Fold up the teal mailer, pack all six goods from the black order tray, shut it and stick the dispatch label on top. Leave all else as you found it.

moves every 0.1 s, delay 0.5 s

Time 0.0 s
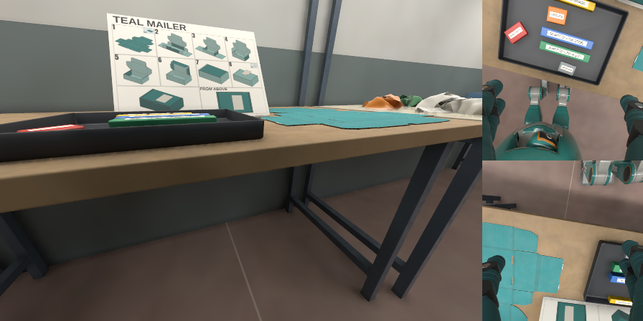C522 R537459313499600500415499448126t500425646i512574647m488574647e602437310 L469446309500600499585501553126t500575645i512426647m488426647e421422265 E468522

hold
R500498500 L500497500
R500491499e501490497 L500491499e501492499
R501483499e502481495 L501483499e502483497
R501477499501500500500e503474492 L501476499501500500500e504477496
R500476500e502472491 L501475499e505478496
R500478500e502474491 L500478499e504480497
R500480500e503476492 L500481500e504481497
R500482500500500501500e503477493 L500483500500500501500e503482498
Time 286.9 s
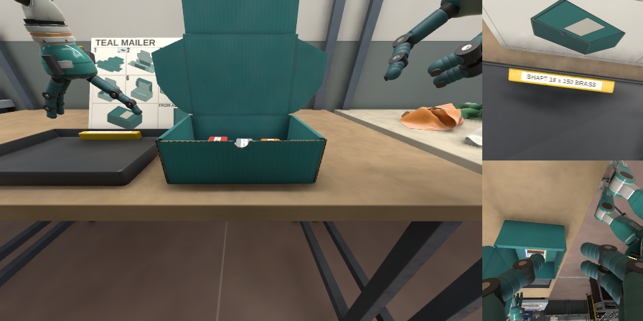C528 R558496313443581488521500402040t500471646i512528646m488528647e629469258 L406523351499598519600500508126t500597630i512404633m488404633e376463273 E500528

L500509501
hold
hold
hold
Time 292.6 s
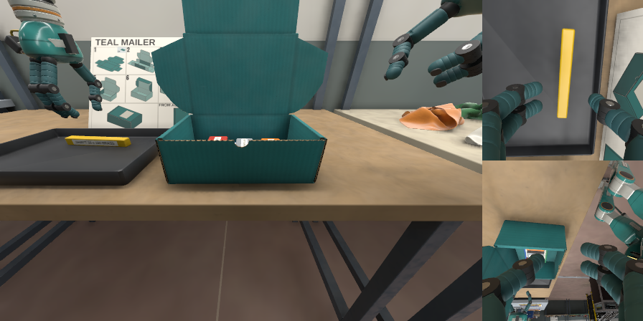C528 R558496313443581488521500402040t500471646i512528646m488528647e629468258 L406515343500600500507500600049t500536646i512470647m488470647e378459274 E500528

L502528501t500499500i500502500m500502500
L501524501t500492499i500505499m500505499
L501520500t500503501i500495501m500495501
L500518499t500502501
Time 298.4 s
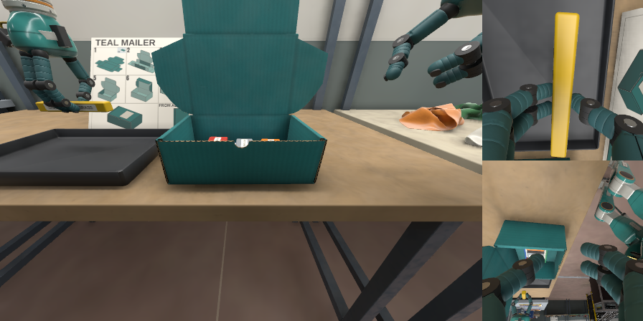C528 R558496313443581488521500402040t500471646i512528646m488528647e629469258 L407513339500600500507500600014t500515644i512484645m488484645e376459272 E500528

L549498483500498500500
L546499477500498499500
L545499473500498499500
L545499475
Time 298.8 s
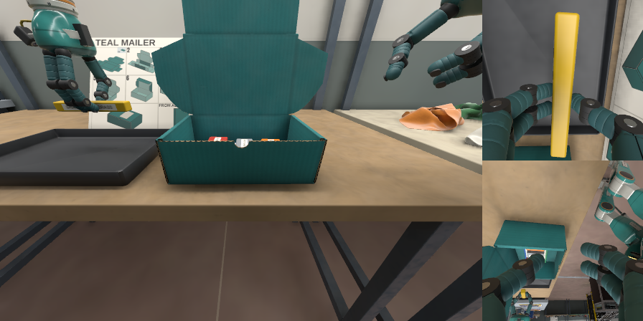C528 R558496313443581488521500402040t500471646i512528646m488528647e629469258 L420512338500600500505500600014t500515644i512484645m488484645e379459276 E500528

L548499478500499500500
L550499484
L551499489499499499500
L551499496e539500522
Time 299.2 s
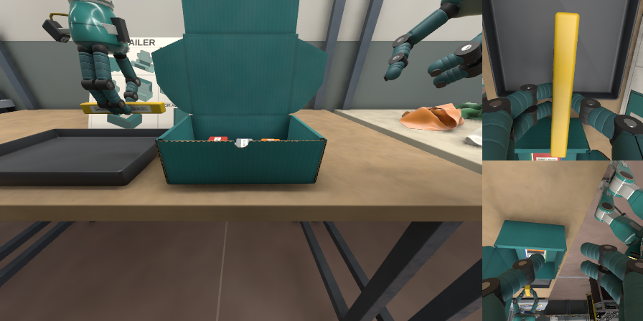C528 R558496313443581488521500402040t500471646i512528646m488528647e629469258 L441512330500600500502500600014t500515644i512484645m488484645e385459281 E500528

L552499501
L553499503t500475487i500522490
L550501503
L542506503
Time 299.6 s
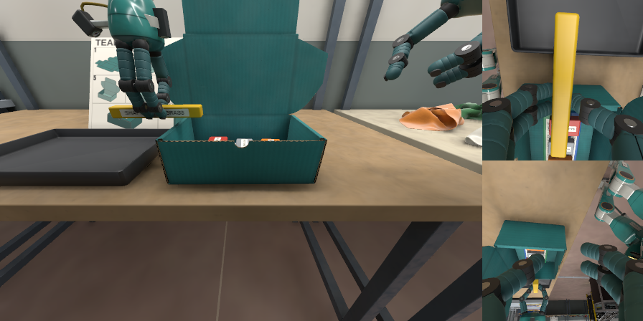C528 R558496313443581488521500402040t500471646i512528646m488528647e629469258 L462512322500600500500500600014t500515644i512484645m488484645e394461289 E500528

L532512503
L518517502
L506520501
L500521500
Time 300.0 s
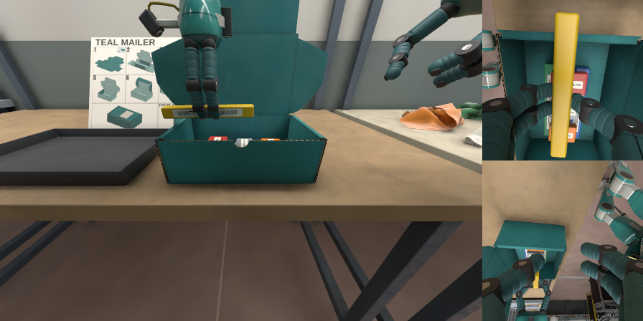C528 R558496313443581488521500402040t500471646i512528646m488528647e628468258 L488512322500600499499501600014t500515644i512484645m488484645e418462299 E500528

L499518499
L500509499
L500503500t500481491i500517493m500517493
L500500500t500493498i500506498m500506498
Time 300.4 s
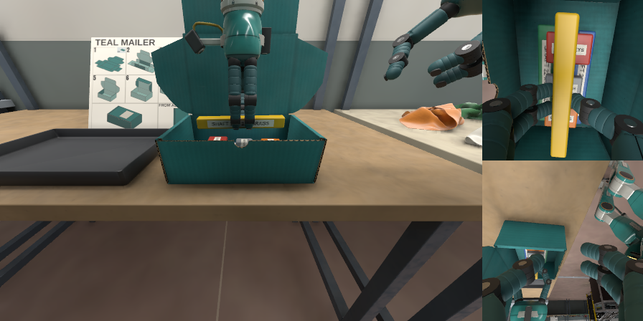C528 R558496313443581488521500402040t500471646i512528646m488528647e628469258 L497518323500600500499500600014t500515644i512484645m488484645e426464301 E500528

Lt500501500i500499500m500499500
Lt500501500i500498500m500498500
hold
hold
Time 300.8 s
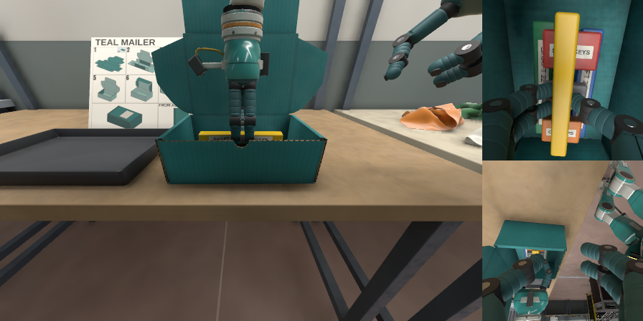C528 R558496313443581488521500402040t500471646i512528646m488528647e629469258 L497525323500600500499500600014t500515644i512484645m488484645e426468301 E500528

hold
Lt500499499
hold
hold
L500488500
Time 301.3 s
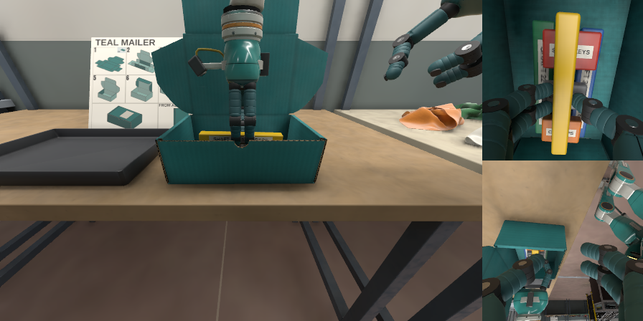C528 R558496313443581488521500402040t500471646i512528646m488528647e629469258 L497525323500600500499500600019t500518644i512482646m488482646e426468301 E500528

L500476499t500503499i500496500m500496500
L500466497t500507500i500494500m500494500
L500464495t500507501i500495501m500495501
L500468494t500509502i500493501m500493501
L500476495
L500487498
hold
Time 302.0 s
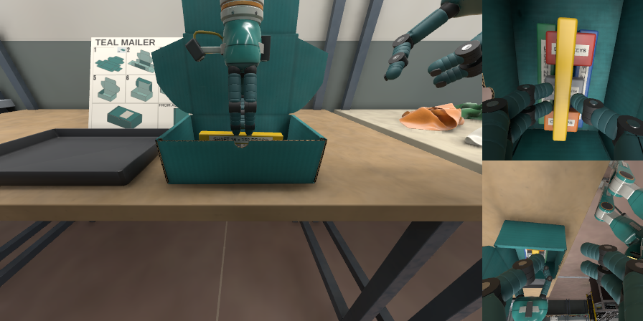C528 R558496313443581488521500402040t500471646i512528646m488528647e629469258 L497516323500600500500500600024t500520644i512479646m488479646e426464301 E500528

L500500500
Li500499500
B499500500
B492500500
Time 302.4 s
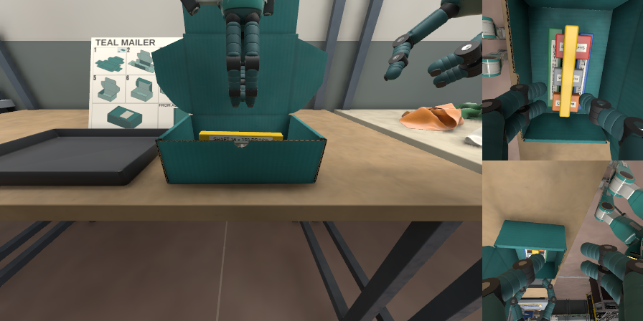C528 R558496313443581488521500402040t500471646i512528646m488528647e629469259 L497505321500600500499500600038t500528645i512473646m488473646e426458301 E500528

B482500499
B477501498
B483501499
hold
hold
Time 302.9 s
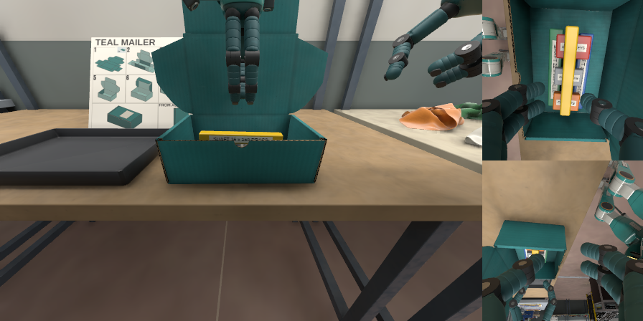C529 R558496313443581488521500402040t500471646i512528646m488528647e629468258 L497505321500600500499500600039t500529645i512472646m488473647e426458300 E500528

hold
hold
hold
hold
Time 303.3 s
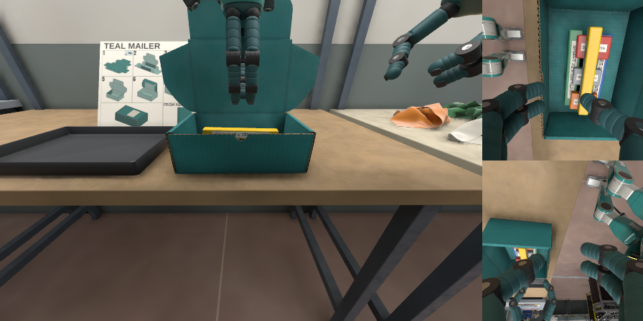C528 R558496313443581488521501402040t500471646i512528646m488528647e629469259 L497505321500600500500500600039t500529645i512472646m488472647e426458302 E500528

hold
L499489505504500498500t500501500i500499500m500499500
L497476509508501496500t500502500i500498500m500498500
L495465513511501495500
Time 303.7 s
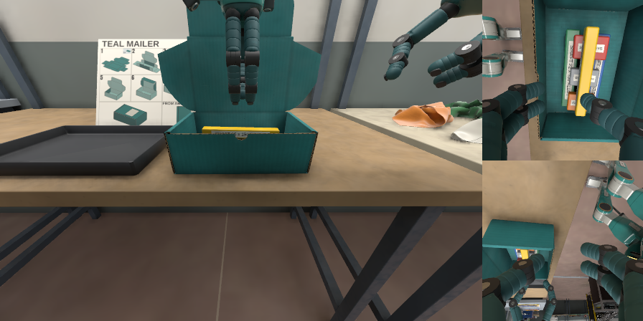C528 R558496313443581488521500402040t500471646i512528646m488528647e629469259 L497505321500600500499500600039t500529645i512472646m488472647e426458301 E500528

L495460516513502494500t500502500i500498500m500497500
L495457518515502494500t500502500m500498500
L494457518515501493500t500502500i500498500m500498500
L494456517515502493500t500502500
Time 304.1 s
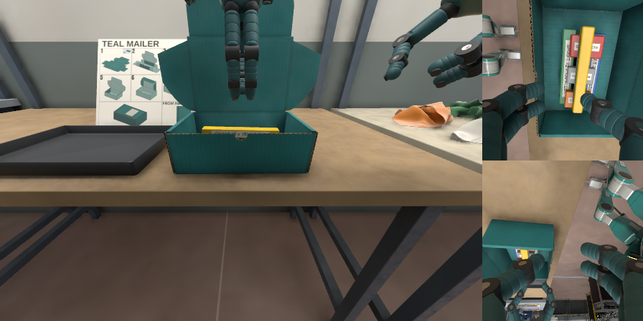C528 R558496313443581488521500402040t500471646i512528646m488528647e628469258 L496502322502600504500496600040t500529645i512472646m488472647e425457301 E500528

L494456518515502494500t500502500i500497500m500498500
L495456520515502493500t500502500i500498500
L494461523513501493500t500499500i500500501m500499500
L495472531508502493500t500499500i500501500m500501500
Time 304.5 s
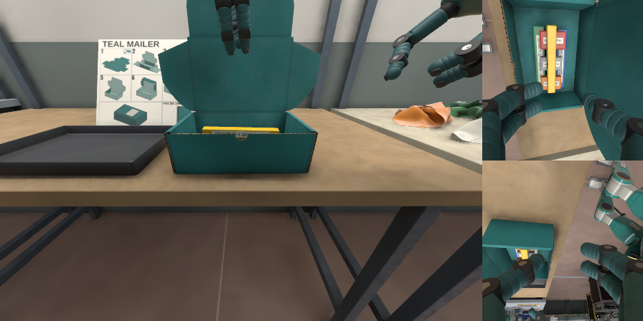C528 R558496313443581488521500402040t500471646i512528646m488528647e629469258 L494484330511596524501476597044t500531645i512470646m488470647e419449299 E500528

L496486538502503494500t500496500i500504500m500504500
L497503535498502495500t500494499i500505499m500505499
L499513525496501496500t500497500i500503500m500503500
L499518512496501498500t500496500i500503500m500503500
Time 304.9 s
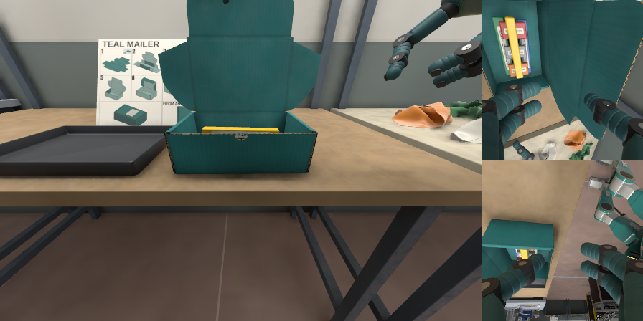C528 R558496313443581488521500402040t500471646i512528646m488528647e629469259 L492463340523586546500453588048t500533645i512467647m488468647e412441295 E500528

L500519502498501499500t500489497i500509498m500508498
L500513499499500499500t500496500i500505500m500504500
Lt500496501i500504501m500504501
Lt500499502i500503501m500502501
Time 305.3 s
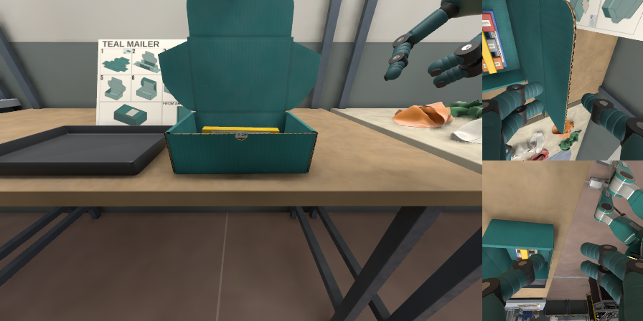C528 R558496313443581488521500402040t500471646i512528646m488528647e629469258 L491462354531584544499454589040t500528645i512472646m488472646e414444296 E500528

Lt500497501i500504501m500504501
Lt500495500i500506500m500505500
Lt500495500i500505500m500505500
Lt500495500i500506500m500505500
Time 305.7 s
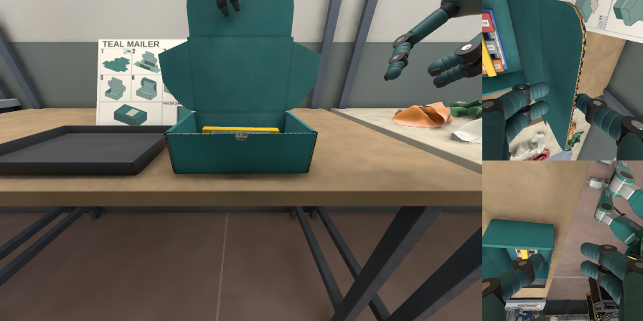C528 R558496313443581488521500402040t500471646i512528646m488528647e629469258 L491467355533585542499456590028t500522644i512477646m488477646e413447297 E500528

Lt500495500i500506500m500505500
Lt500495500i500506500m500505500
Lt500495500i500506500m500505500
Lt500495500i500506500m500505500
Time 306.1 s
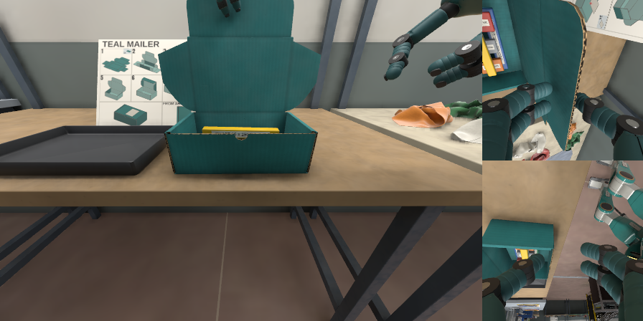C528 R558496313443581488521500402040t500471646i512528646m488528647e629469258 L491467355533585542499456590019t500518646i512482647m488481647e413447297 E500528

Lt500500499i500501500m500505500
Li500501499m500505500
Lm500505500
Lt500499500i500503499
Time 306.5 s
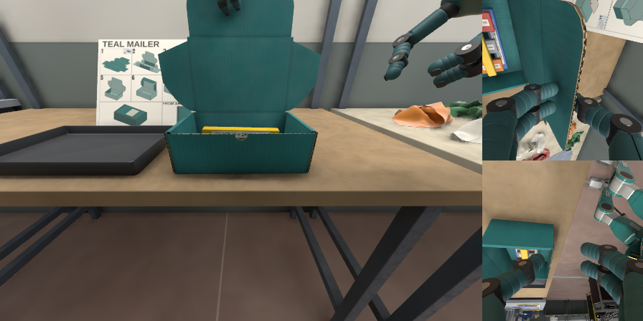C528 R558496313443581488521500402040t500471646i512528646m488528647e629469258 L491467355533585542499456590008t500513646i512488647m488487647e413447297 E500528

Lt500489496i500510496m500507496
L500500497501500500500t500480490i500517492m500513492
L501500486506499502500t500474486i500521490m500518490
L501500475512497505500t500477487i500521490m500517491
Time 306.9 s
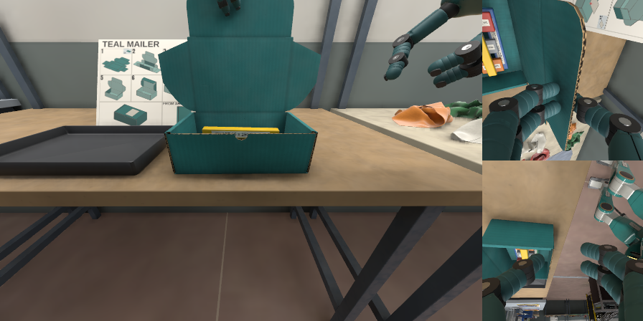C528 R558496313443581488521500402040t500471646i512528646m488528647e629469258 L491467355533585542498456590006t500513645i512488647m488492647e413447297 E500528

L502503471518495507500
L502507474523494508500
L502511478525493508500
L503515482525492508500i500518491
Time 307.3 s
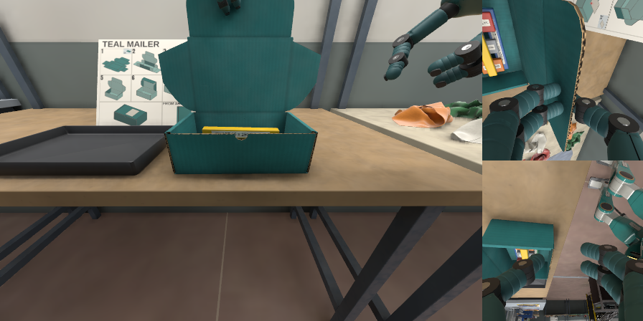C528 R558496313443581488521500402040t500471646i512528646m488528647e629469258 L491467352531584545499453588000t500510644i512491646m488494645e411447296 E500528

L503520485524491507500
L504524488523491506500e527502509
L504528492518492505500t500476486i500515492m500514493e529498508
L503529495513494504500t500482490i500510495m500510495e526500507
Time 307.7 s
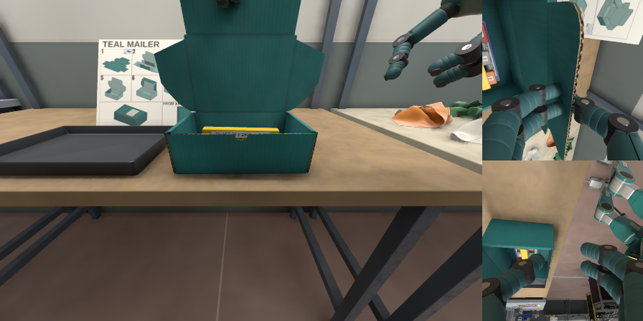C528 R558496313443581488521500402040t500471646i512528646m488528647e629469259 L491469342517567572498427569000t500510644i512493646m488495645e409446295 E500528

L503531497507497502500t500494498i500503499m500504499e520502505
L503530500t500502501i500499500m500501500e513500503
L501531507t500504501i500498499m500500499e512497501
L502531514t500504500i500497499m500499498e511495501
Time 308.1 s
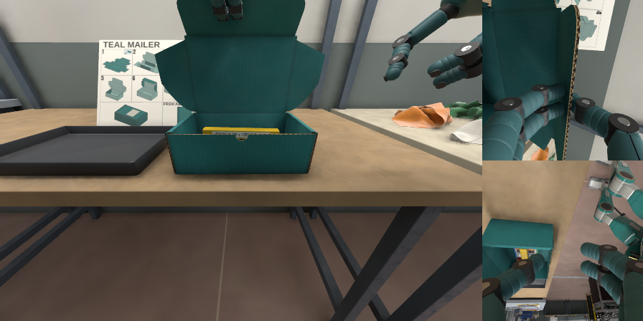C528 R558496313443581488521500402040t500471646i512528646m488528647e629469259 L491476336502540592499408540000t500510644i512495645m488496644e418446298 E500528

L502526517498500501500t500503499i500496499m500498498e508496501
L501522515t500509499i500485500m500487499e505500501
L500513510t500507499i500484501m500485501
L499504505t500507500i500488501m500488502
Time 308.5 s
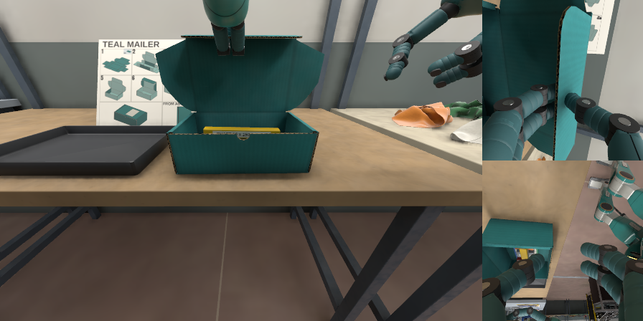C528 R558496313443581488521500402040t500471646i512528646m488528647e629469259 L492487336500533594499406533002t500512645i512493646m488493646e423446299 E500528

Lt500504500i500495501
hold
hold
Lt500498500
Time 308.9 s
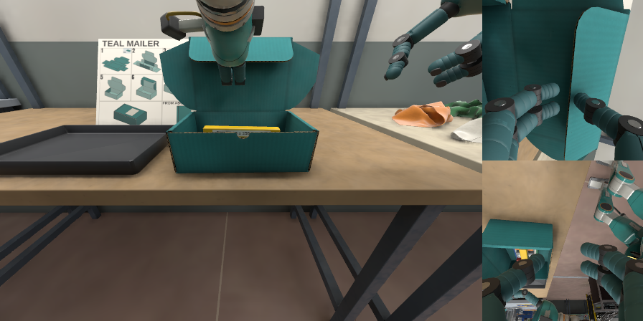C528 R558496313443581488521500402040t500471646i512528646m488528647e628469259 L492495342499534594499406534021t500523645i512485646m488486644e426444300 E500528

Lt500497500
L500498499
L500488493498500500500t500496500
L499476486494500500500t500496500
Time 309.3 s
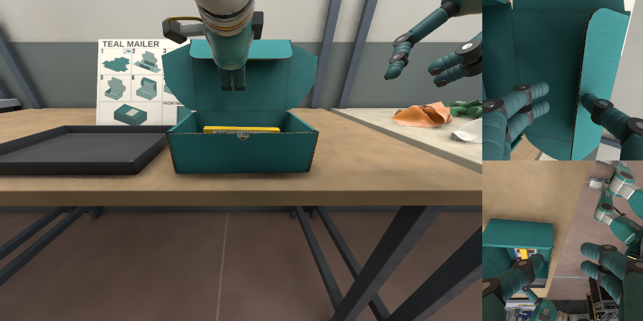C528 R558496313443581488521500402040t500471646i512528646m488528647e629468259 L492496342499534594499406534036t500530645i512476647m488478646e426445300 E500528

L499465481488500500500t500496500
R500499500501499499500e500499500 L495462476482500500500t500497500e483465485
R499496503505495497500 L481474470478500501500
R497493506509490493500 L467489470478502502500t500501500m500499500
R495491508513486490500 L462496478480509506500t500501500
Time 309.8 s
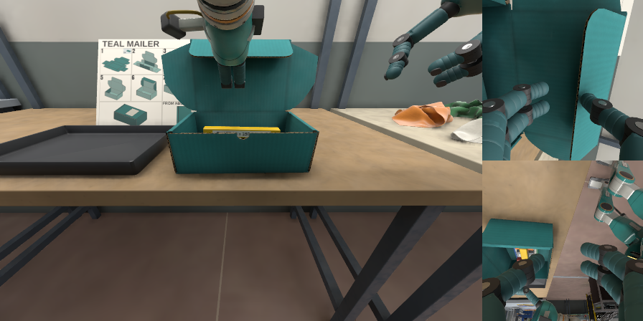C528 R558496313443581488521500402040t500471646i512528646m488528647e629468258 L492492340499537593499407537034t500528645i512477647m488478646e425441298 E500528

R494489509516484489500 L465498488484516510500i500499500m500498500
R495488509518483488500 L471498497489521512500
R495487509518482488500 L476498502492523513500t500501500i500498500m500498500
R495488509517482488500 L478498505493524513500e472501478
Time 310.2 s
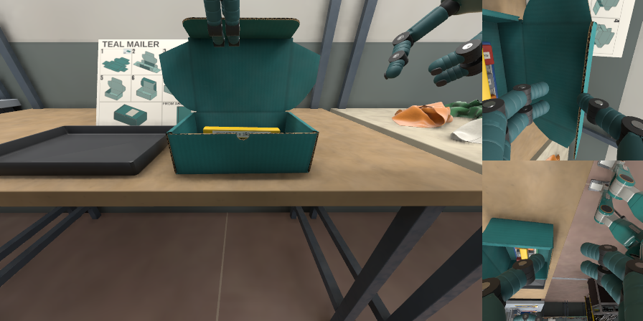C528 R558495314446583489526504404040t500471646i512528646m488528647e627468261 L486480328499561580500420561030t500524645i512477647m488478646e412430291 E500528

R495488509517483488500 L478498505493524513500t500502500i500498500m500498500e476500479
R495488509517483488500 L478497505493524513500
R496489509517482488500 L479497505493524513500t500502500i500498500m500498500
R496489509517481489500 L479498505493524513500
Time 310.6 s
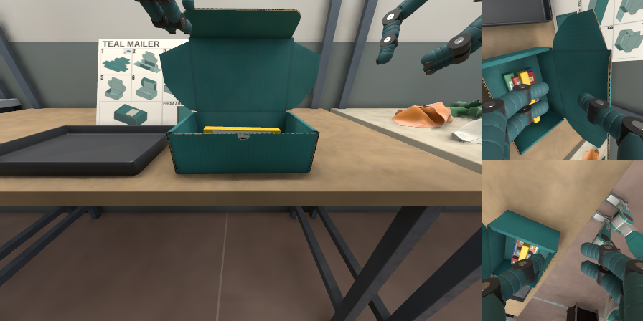C528 R556490318463593500550520416040t500471646i512528646m488528647e623465268 L473479322507577564528437573032t500526645i512476647m488476646e393429280 E500528

R496490509516480490500 L480499504494524513500t500502500i500498500m500498500
R496491509514479492500 L481499505496525512500t500501500
R497493510511477494500 L483499506498527510500
R498495510509475495500 L486499507502527507500
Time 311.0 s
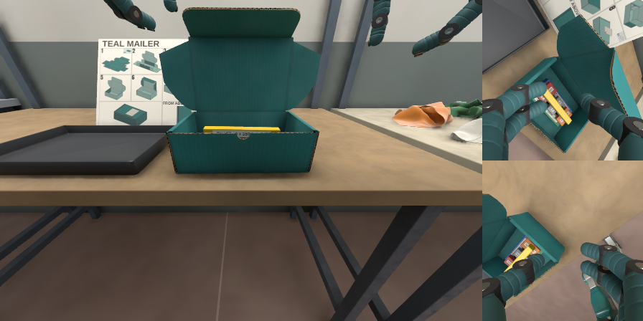C528 R554486322476596515572528436040t500471646i512528646m488528647e620463271 L464478324513584552559451564036t500527645i512474647m488474646e386429273 E500528

R498496510507473496500 L489500507504527505500
R499496510505473497500 L489500507505527505500e490503489
R498496510505473498500 L490500508506527504500
R498496510505473497500 L490500508506527504500
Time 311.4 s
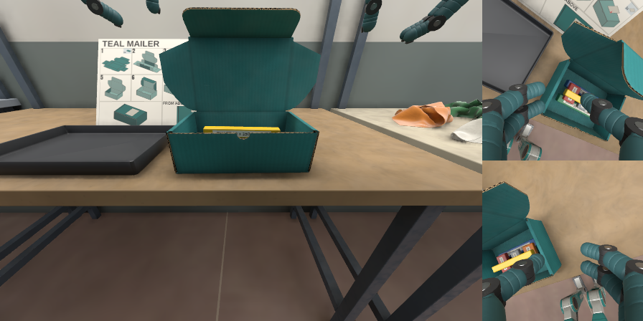C528 R553481326484593532591527468040t500471646i512528646m488528647e619461273 L456478325514591539586469540040t500529646i512472647m488472646e382431270 E500528

R499497510505473497500 L490502508506528504500
R499496510506473498500 L490500508506528503500
R498497511506473498500 L490501509505527503500
R498498514505473500500 L492501511506527502500
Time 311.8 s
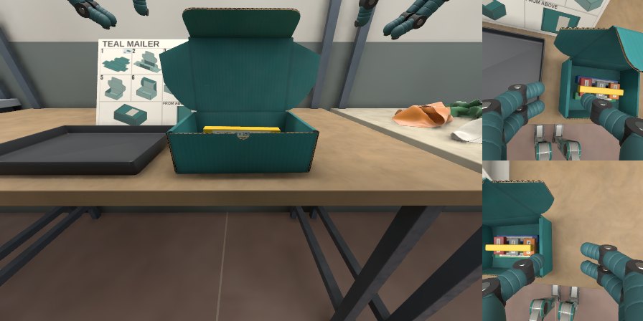C528 R552479331474590535596522514040t500471646i512528646m488528647e619463273 L450477328523590536597477495040t500529646i512472647m488472646e376434265 E500528

R498500518505473502500 L494503514506528500500
R498503521505473504500 L497504519505527497500
R498505524504473506500 L500505522505527495500e507511515
R499505526504473507500 L501506524505527493500e511512520
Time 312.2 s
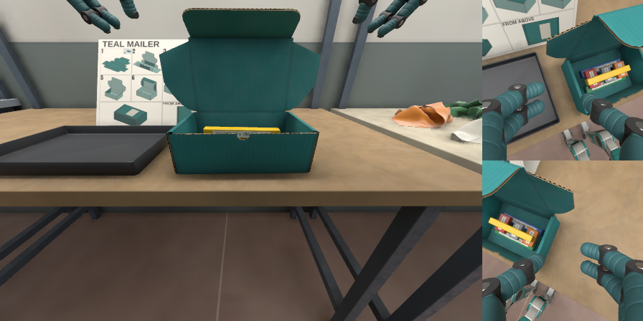C528 R551477335465589531586517549040t500471646i512528646m488528647e618464274 L447478331532589532589482459040t500529646i512472647m488472646e374437263 E500528

R498505525504474508500 L501506525505526492500
R498505525504474508500 L501506525505526493500
R498504523504476506500 L502506523504524494500
R499503519504481505500 L502505518503519494500
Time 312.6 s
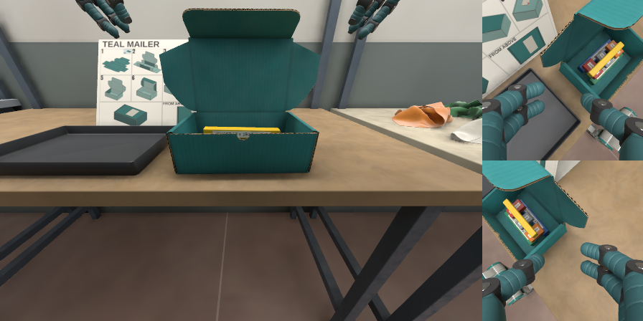C528 R550477342452585521558513580040t500471646i512528646m488528647e614467279 L444478338545586524565487425040t500529646i512472647m488472646e374441265 E500528

R500502513503487503500 L501504512503514496500
R500501506501494501500 L500502506502507498500
R500500501500498500500 L500500502
hold
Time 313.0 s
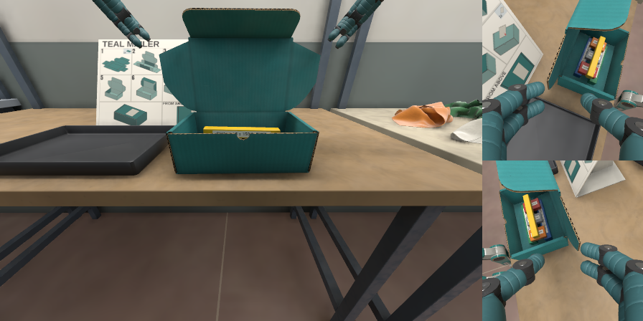C528 R549479353437578503520513597040t500471646i512528646m488528647e603469288 L445480348561579508529488405040t500529646i512472647m488472646e381447276 E500528

hold
R494507500t500501500 L507508500t500499500i500501500
R487515500501500500500t500505499i500498500m500497500 L514515500500501500500t500496499i500504499m500503500
R484519499500499500500t500504500 L517519500500502500500t500497500i500504500
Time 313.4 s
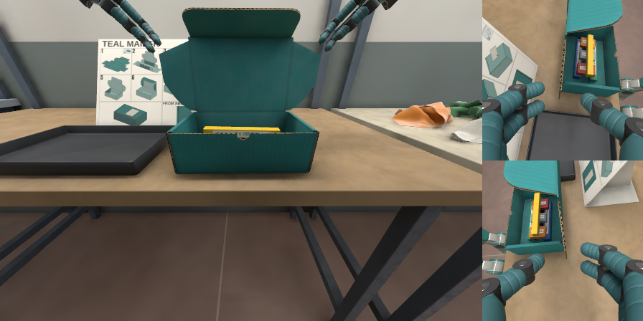C528 R548480358433574492499510600040t500471646i512528646m488528647e592465294 L446481354567574497507490401040t500529646i512472647m488472646e389452284 E500528

R484518499500499501500t500504499 L517518501501502500500t500496499i500503499
R485517499t500508498i500493499m500493499 L516517501t500492498i500506499m500506499
R487514500500499500500t500504500i500496500m500495500 L514514500500501500500t500496500i500505500m500505500
R493508500t500503501i500496501 L507508500t500497501
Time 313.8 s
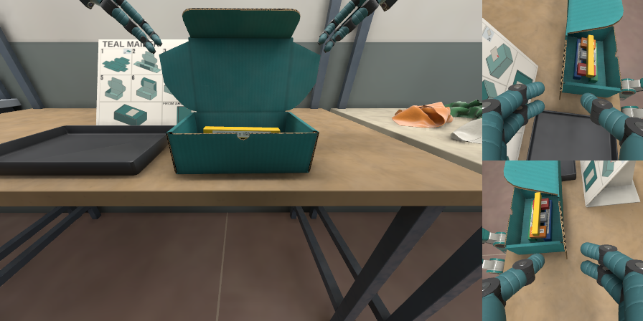C528 R547481358433574492499510600040t500471646i512528646m488528647e592465294 L447482354567574498507491401040t500529646i512472647m488472646e389452285 E500528

Rt500502502i500497501m500496501 L502503500t500498502i500503501m500504501
Rt500503501i500496501m500496501 Lt500497500i500504500m500504500
Rt500505500i500495500m500495500 Lt500495500i500505500m500505500
Rt500506500i500494500m500494500 Lt500495500i500505500m500505500
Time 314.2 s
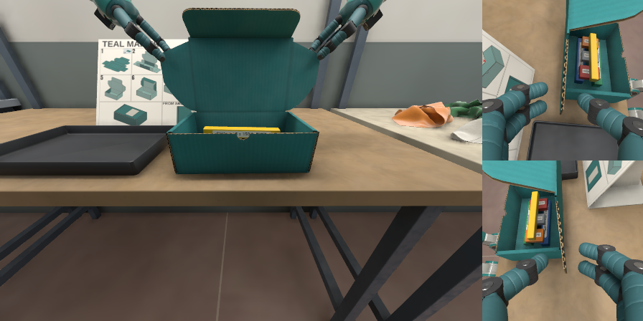C528 R540489358433574491497509600031t500476645i512525646m488524646e592471294 L454490354567574496505491401031t500524645i512476646m488475646e391456287 E500528

Rt500506500i500494500m500494500 Lt500496500i500505500m500505500
Rt500505500i500494500m500494500 Lt500495500i500505500m500505500
Rt500506500i500494500m500494500 Lt500495500i500505500m500505500
Rt500506500i500494500m500494500 Lt500495500i500505500m500505500
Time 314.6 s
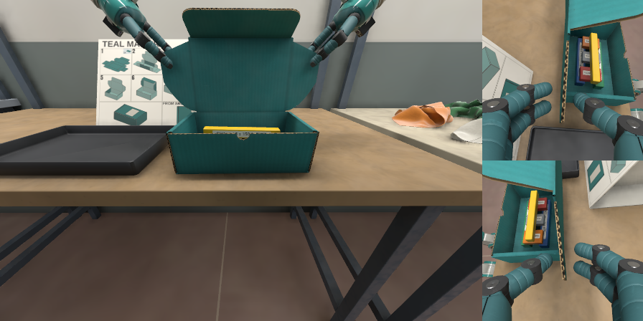C528 R538491358433574491497509599022t500480646i512521647m488519647e591472294 L456492354567574496504491400022t500520646i512481647m488481647e392457287 E500528

Rt500505500i500494500m500494500 Lt500495500i500505500m500505500
Rt500501500i500494500m500498500 Lt500495500i500505500m500505500
Rt500504498i500497499m500496498 Lt500495500i500505500m500505500
Rt500510495i500494497m500491496 Lt500497499i500503499m500503499
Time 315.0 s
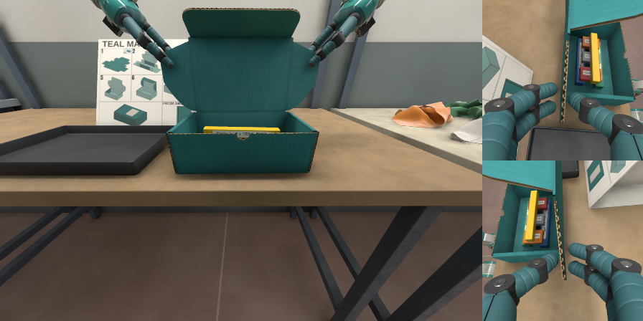C528 R538491358433574491497509599008t500488646i512513647m488512647e591473294 L456492354567574496504491401010t500514645i512487647m488487647e392457287 E500528

Rt500516492i500490495m500487494 Lt500492495i500507496m500507496
Rt500517491i500489494 Lt500486492i500511494m500511494
Rm500486494 Lt500485492i500512494m500512494
R500500500500501500500 L500499500500499500500
